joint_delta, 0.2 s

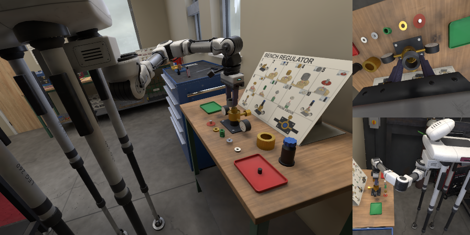R joints -58 101 86 120 -102 -89 -62, 653 -20 978, -1 1 -100, 1 100 1, 42. Torso joints 654. Base. Camera 309 -633 1282, 12 88 -46, 96 -22 -17

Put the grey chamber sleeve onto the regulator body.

R517496506489508504494490 B500500500
